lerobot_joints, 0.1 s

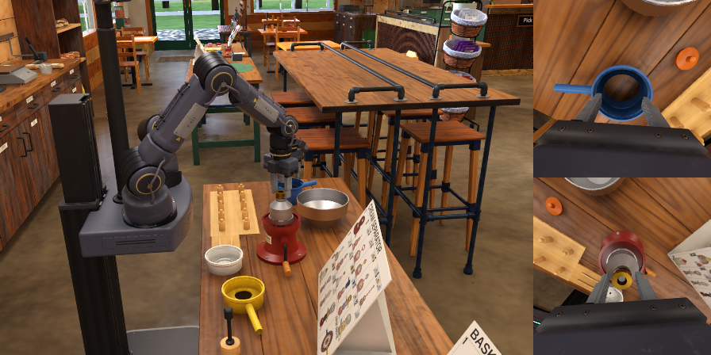R joints -21 42 2 95 -25 53 1, 469 -54 964, 0 0 -100, 63 -78 0, 47. L joints 25 55 11 72 -36 53 -55, 560 367 844, 0 0 -100, -85 -52 0, 72. Torso joints 563. Base. Camera 272 -1530 1602, 9 93 -37, 99 -11 -2
{"right_j1.pos": -20.6, "right_j2.pos": 42.2, "right_j3.pos": 1.8, "right_j4.pos": 95.4, "right_j5.pos": -25.3, "right_j6.pos": 52.8, "right_j7.pos": 0.5, "right_grip.pos": 43, "left_j1.pos": 25.2, "left_j2.pos": 54.6, "left_j3.pos": 11.3, "left_j4.pos": 72.0, "left_j5.pos": -36.3, "left_j6.pos": 52.8, "left_j7.pos": -55.4, "left_grip.pos": 65, "t1.pos": 562.5, "forward.pos": 0.0, "left.pos": 0.0, "turn_left.pos": 0.0}

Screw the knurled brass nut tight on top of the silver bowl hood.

{"right_j1.pos": -16.0, "right_j2.pos": 42.4, "right_j3.pos": 8.5, "right_j4.pos": 95.5, "right_j5.pos": -30.3, "right_j6.pos": 54.5, "right_j7.pos": -23.8, "right_grip.pos": 43, "left_j1.pos": 25.2, "left_j2.pos": 54.6, "left_j3.pos": 11.2, "left_j4.pos": 72.0, "left_j5.pos": -36.3, "left_j6.pos": 52.8, "left_j7.pos": -55.4, "left_grip.pos": 65, "t1.pos": 562.5, "forward.pos": -0.1, "left.pos": -0.2, "turn_left.pos": 0.0}
